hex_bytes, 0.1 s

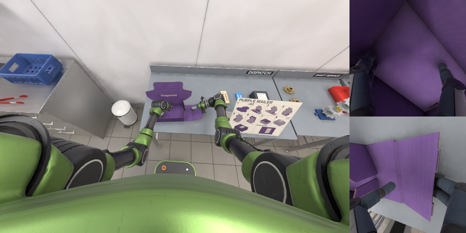R 183 890 487, -30 95 7, 95 30 5, 46, tips 0 -32 130, 12 31 131, -12 31 130. L -77 899 482, -9 99 8, 76 2 65, 126, tips 0 75 145, 12 -74 147, -12 -74 147. Base. Camera 916, 0 90 44, 100 0 0

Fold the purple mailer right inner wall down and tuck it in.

8017917DE8428607F1A3A800800800800800800800800800800800800800800800000800800800800800800800800800800800800
